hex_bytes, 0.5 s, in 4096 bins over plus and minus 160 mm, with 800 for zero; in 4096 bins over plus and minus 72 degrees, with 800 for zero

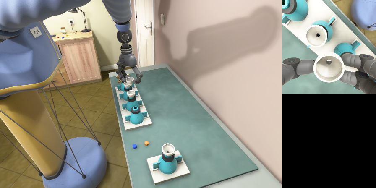R -91 485 822, 2 100 -1, -81 2 58, 39, tips 0 -33 158, 15 29 160, -15 27 160. Base. Camera 668, -3 58 82, 100 6 0

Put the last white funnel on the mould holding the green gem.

C5F393887800800800D83800800800800800800800800800800800800
